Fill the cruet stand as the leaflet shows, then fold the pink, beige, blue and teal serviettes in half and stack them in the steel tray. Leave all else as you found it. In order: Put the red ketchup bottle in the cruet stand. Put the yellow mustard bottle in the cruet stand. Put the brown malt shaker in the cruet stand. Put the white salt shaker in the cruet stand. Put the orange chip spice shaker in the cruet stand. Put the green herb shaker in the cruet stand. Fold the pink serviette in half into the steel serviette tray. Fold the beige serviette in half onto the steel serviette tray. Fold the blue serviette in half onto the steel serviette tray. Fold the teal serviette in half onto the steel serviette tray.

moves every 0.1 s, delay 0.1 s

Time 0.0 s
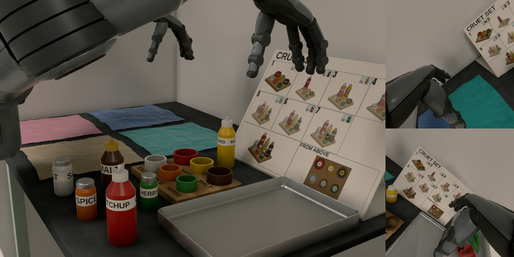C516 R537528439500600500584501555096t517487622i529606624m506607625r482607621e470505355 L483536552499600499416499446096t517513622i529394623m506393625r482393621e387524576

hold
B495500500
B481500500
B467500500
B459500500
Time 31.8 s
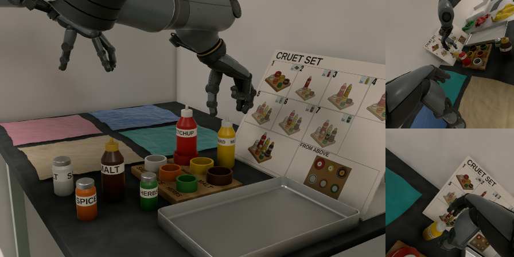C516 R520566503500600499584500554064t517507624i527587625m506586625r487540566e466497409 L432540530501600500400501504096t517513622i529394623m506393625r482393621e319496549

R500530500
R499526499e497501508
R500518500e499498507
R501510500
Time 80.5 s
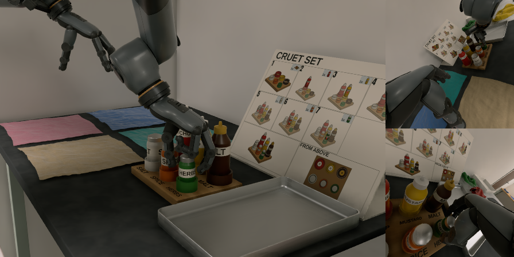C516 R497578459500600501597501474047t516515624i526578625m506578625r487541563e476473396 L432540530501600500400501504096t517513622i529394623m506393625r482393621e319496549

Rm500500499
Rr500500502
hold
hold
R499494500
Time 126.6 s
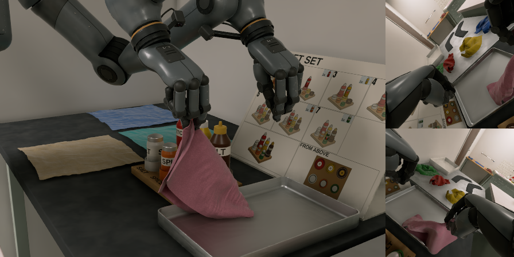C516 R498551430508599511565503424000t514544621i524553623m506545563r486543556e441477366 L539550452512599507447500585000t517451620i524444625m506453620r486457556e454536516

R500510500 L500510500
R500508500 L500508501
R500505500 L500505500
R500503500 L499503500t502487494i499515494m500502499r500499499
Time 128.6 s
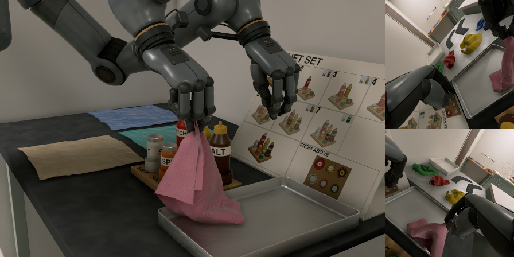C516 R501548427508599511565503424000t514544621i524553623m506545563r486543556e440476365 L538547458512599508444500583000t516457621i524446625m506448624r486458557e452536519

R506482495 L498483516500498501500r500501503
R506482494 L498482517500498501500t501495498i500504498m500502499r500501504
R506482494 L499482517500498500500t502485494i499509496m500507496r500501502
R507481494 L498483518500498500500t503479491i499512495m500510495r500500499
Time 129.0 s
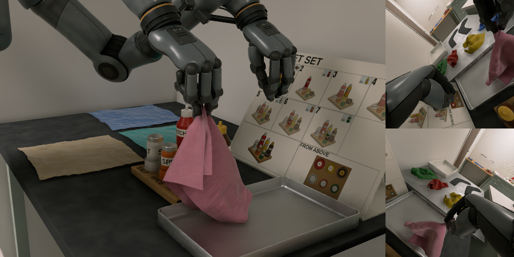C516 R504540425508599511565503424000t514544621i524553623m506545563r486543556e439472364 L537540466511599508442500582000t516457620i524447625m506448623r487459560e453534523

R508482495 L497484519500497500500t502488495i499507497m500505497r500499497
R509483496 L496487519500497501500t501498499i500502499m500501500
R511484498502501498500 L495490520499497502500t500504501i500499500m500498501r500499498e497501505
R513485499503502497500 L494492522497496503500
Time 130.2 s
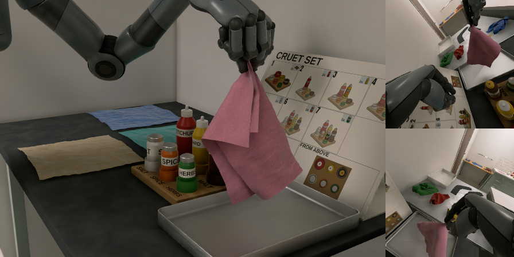C516 R523524427521596520561503421000t513544621i524553623m506545563r486543556e441468368 L529531491500600500430500571000t516462622i524447626m506449625r487459567e446536532

R520499511504500493500 L497500508500499500500t500499501
R520501512503500493500 L498499506500499500500t501498499i500504498m500503498r500500499
R520502513503500494500 L498499505500499500500t502488496i499508497m500507496r500500497
R520501513504500494500 L497500506500499500500t503479491i499513495m500511494
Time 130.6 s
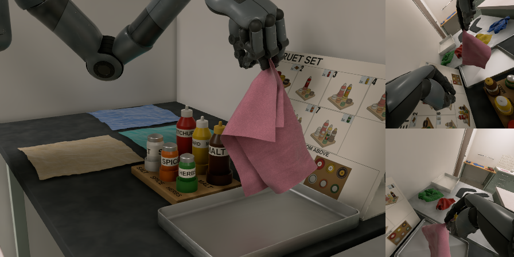C516 R532524432530592525561502421000t513544621i524553622m506545563r486543556e443470374 L528531494500600500429500570000t517461622i524450624m506451624r487459566e445536533

R520501513504500493500 L497500506500498500500t503483493i499510496m500508495r500500497
R519501512504500493500 L497500505t501492497i500505498m500503498r500500497
R517501511503500494500 L498500504t501501500i500501500m500498501r500500497
R515501509503500495500 L498499504500499500500t500503500i500499500m500498501r500500497
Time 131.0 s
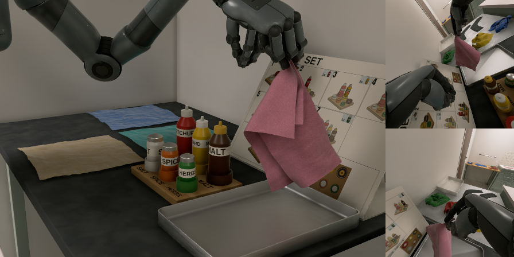C516 R541524438538588530561501421000t513544621i524553622m506545563r486543556e445473380 L527531496500600500428500569000t516460622i524449625m506452623r487459562e443537534

R513501508503500496500 L499499504r500500497
R511501507502501496500 L499500503r500499498
R508500506501500497500 Lt500499500i500501500r500499500
R506500504501500498500 L499500501t501489497i499506498m500505498
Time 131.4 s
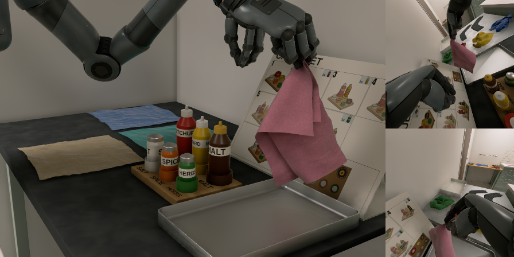C516 R546525441542585532561500421000t513544621i524552622m506545563r486543556e446474384 L527531498500600500427500568000t516462622i524449624m506451624r487459559e443537535

R504500502 L499500501t503480492i499511495m500509495
R502500501501500499500 Lt502483493i499509496m500508495r500499497
L499499500500499500500t501493497i500505498m500503498r500499497
Lt500502500i500501500m500499500
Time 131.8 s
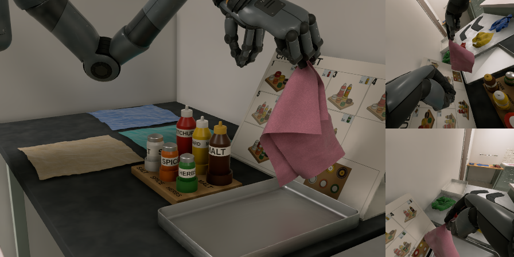C516 R547525442543584533561500421000t513544621i524552622m506545563r486543556e447475385 L526531498500600500427500568000t516459621i524450624m506452623r486457557e442537535

Lt500503500i500499500m500498501
Lm500498501r500500501
Lt500501500r500501502
Lr500501503
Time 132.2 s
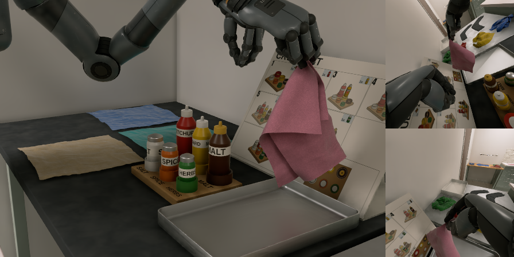C516 R547525442543584533561500421000t513544621i524552622m506545563r486543556e446475385 L526531498500600500427500568000t516462621i524449624m506450624r487458558e442537535

L500500500t501494499i500504499m500503499r500501503
Lt502485495i499509497m500507496r500500501
Lt503479492i499512495m500510494r500499499
Lt502488496i499507497m500505497r500499497
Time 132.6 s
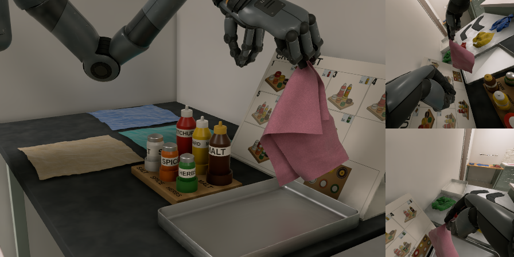C516 R547525442543584533561500421000t513544621i524552622m506545563r486543556e446475385 L526531498500600500427500568000t516459621i524450624m506452623r487458560e442537535

Lt501497499i500502499m500501499
Lt500504501i500499500m500498501r500499498
Lr500500499
Lr500500501
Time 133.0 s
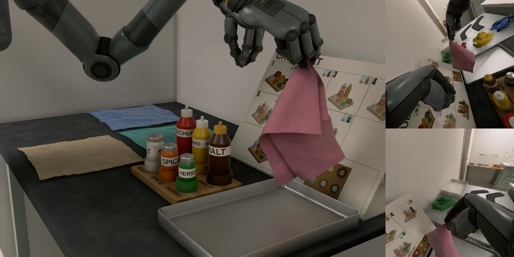C516 R547525442543584533561500421000t513544621i524552622m506545563r486543556e446475385 L526531498500600500427500568000t516461622i524449624m506451624r486457557e442537535

Lt500507502i501492503m500502498r500501501
Lt500521503i502480504m500509485r500501502
Lt500538502i504458501m500511467r500501504
Lt500542499i504458497m500504459r500502507
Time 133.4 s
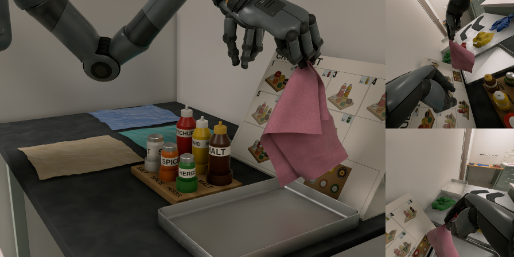C516 R547525442543584533561500421000t513544621i524552622m506545563r486543556e446475385 L526531498500600500427500568019t516481625i526430629m506460607r487458559e442537535

Lt500531497i503468496m500496469r500502507
Lt501516497i502482496r500501505
Lt501507498i501491497
Lm500499498
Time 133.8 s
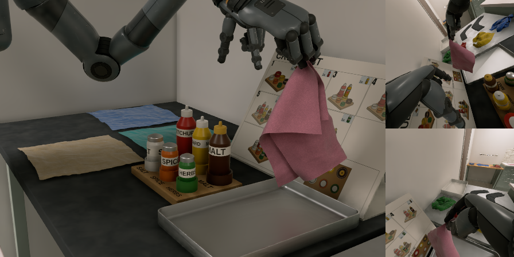C516 R547525442543584533561500421000t513544621i524552622m506545563r486543556e446475385 L526531498500600500427500568068t517512622i529398625m506457576r487460567e442537535

hold
hold
hold
R498499498500499500500 L500500499t500499500
R496499496 L501500498i500497499
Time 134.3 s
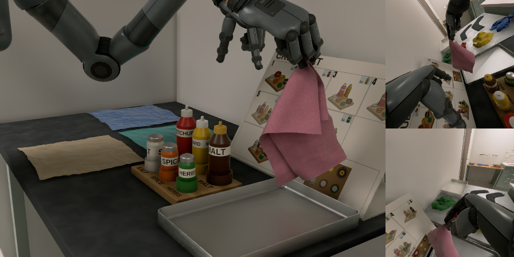C516 R547525442543584533561500421000t513544621i524552622m506545563r486543556e446475384 L526531498500600500427500568069t517513622i529399625m506456575r487460567e442537535

R493499494500498500500 L502500497500501501500
R491499493500496500500 L502500496499501501500t500499500i500498499
R490498490500495500500 L503500496498501501500t500499501
R488498489500495500500 L503501495t500498501i500499500
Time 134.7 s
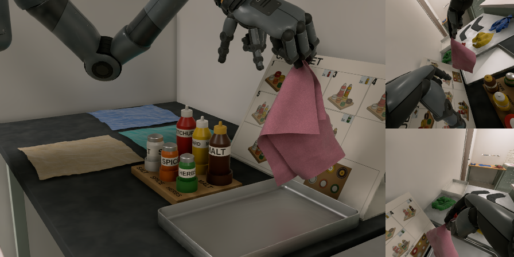C516 R544524439542584535564500423000t513544621i524552622m506545563r486543556e445474377 L527531497499600499427500569067t517512622i528400625m506456575r487460567e444537534

R485498488500494500500 L504501494499501502500
R483497486500493500500e489502471 L504501493498501502500t500496501i500499499
R482497483500492501500e486500469 L505500492498501502500i500501500
R480497482500491501500e484498469 L506500491498501502500t500496501i500502500
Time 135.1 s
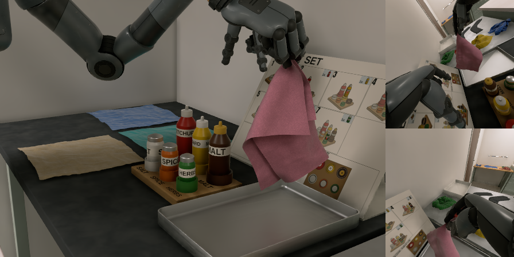C516 R537523433538584539571500430000t513544621i524552622m506545563r486543556e440473365 L529531494496600496428500570064t517509623i528400625m506456575r487460567e446536532

R479497482500491500500 L506501491497501502500t500495501i500503501
R479497483500491500500 L505501491497501502500t500491502i500508502m500500498r500499498
R480496484500491500500i499482491 L506501491498501502500t500499500i500502500m500500501r500499500
R481497484500491501500 L506502490498501503500t500495501i500505501m500500499r500500499
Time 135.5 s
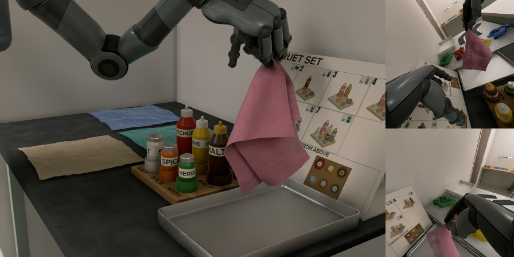C516 R528522426533584543580500440000t513544621i524552622m506545563r486543556e432472352 L532532490493599493429500571055t517502625i528405626m506456574r487459566e449535530

R482498484501492501500 L507502487496502504500t499502499i500496499m500500501r500500501
R484498485501492500500t507518492 L509503484495503505500t499499499i500500499
R485499486500492500500 L510503480494503506500r500500501
R486499487500493500500 L510504478493503507500t500498499
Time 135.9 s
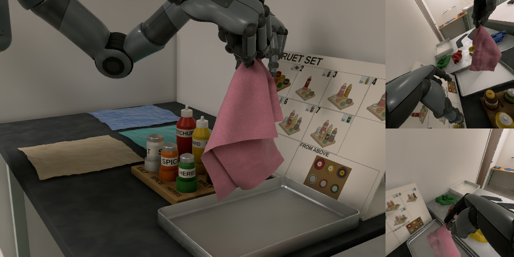C516 R519521419526584548588500452000t513544621i524552622m506545563r486543556e423472343 L535533482484598486432500574054t517501624i528405625m506456575r487459567e454532525

R487500488500493500500 L510505477493503508500t500496500i500503500
R488500488500493500500 L511505476493503508500t500495500i499504500
R488500488500493501500 L511505475493504507500t500495500
R488500489500493501500 L510505475493504507500t500495500i500503500
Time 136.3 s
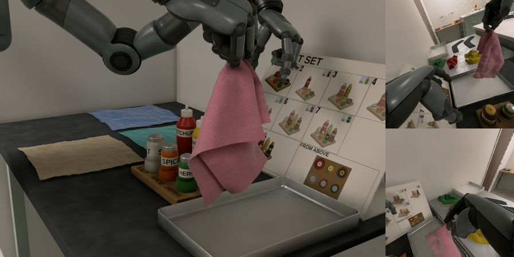C516 R514521414522584550592500460000t513544621i524552622m506545563r486543556e416472338 L539534473473594478436499577048t517497624i528409625m506456575r487459567e461528518

R490500490500494500500 L509506476493503508500t500496500i500504500
R492500492500495500500 L507508476493503508500t500496500
R494500496 L505510476493503508500i500504500
R497500498 L504511477493503509500t500497500i500504500
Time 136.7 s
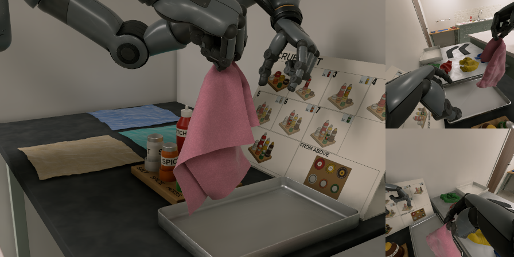C516 R510521410518584551595500468000t513545621i524552622m506545563r486543556e411473334 L542537462460587470440500580041t517492624i527413625m506456575r487459567e466524510

R499500499 L502512477493502509500i500504500
L501512478494502509500t500498500i500504500
L501511480495502508500t500497500i500504500r500500499
L501509482495502507500t500489499i499511499m500500497r500500497
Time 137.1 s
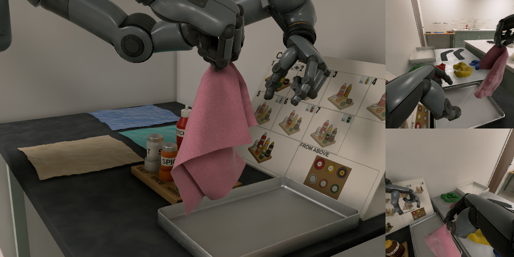C516 R510521410517584551595500468000t513545621i524552622m506545563r486543556e411473334 L543542452447577464444500583036t517490624i527417625m506456575r487459567e470518503

L500508485495502506500t500501500i500500499m500500501r500501500
L500507488496501505500t500495500i499506499m500500499r500500499
L501506491498501503500t500504500i500496500m500500502r500500502
L500504492498501502500
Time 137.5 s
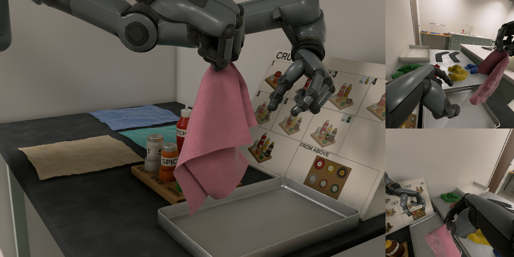C516 R510521410517584551595500468000t513545621i524552622m506545563r486543556e411473334 L543545446439569461446500584029t517485624i526423624m506456574r487460565e473512498

L500502494498500502500t500503500m500500501
L500502497
L500501499
hold
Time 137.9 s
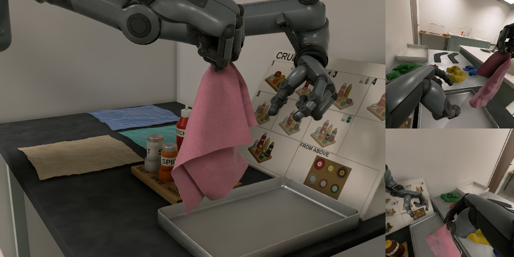C516 R510521410517584551595500468000t513545621i524552622m506545563r486543556e411473334 L543546443438567459446501584033t517488623i527420625m506456575r487460567e474510496

hold
hold
hold
hold
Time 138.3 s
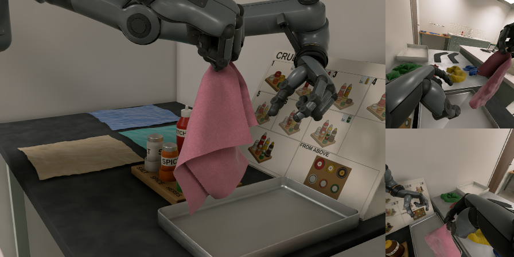C516 R510521410517584551595500468000t513545621i524552622m506545563r486543556e411473334 L543546443438567459446501584033t517488623i527420625m506456575r487460567e474510496

hold
hold
hold
hold
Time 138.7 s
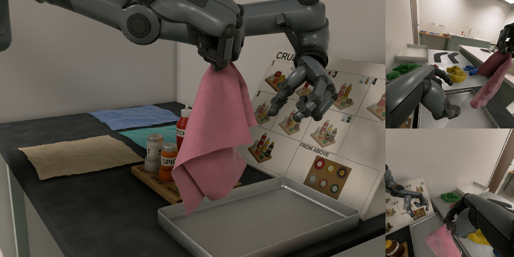C516 R510521410517584551595500468000t513545621i524552622m506545563r486543556e411473334 L543546443438567459446501584033t517488623i527420625m506456575r487460567e474510496

hold
hold
hold
hold
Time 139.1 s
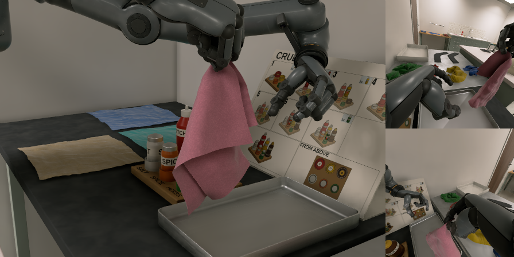C516 R510521410517584551595500468000t513545621i524552622m506545563r486543556e411473334 L543546443438567459446501584033t517488623i527420625m506456575r487460567e474510497

hold
hold
hold
hold
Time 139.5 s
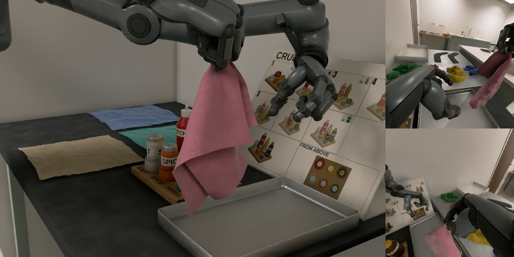C516 R510521410517584551595500468000t513545621i524552622m506545563r486543556e411473334 L543546443438567459446501584033t517488623i527420625m506456575r487460567e474510497

hold
hold
hold
hold
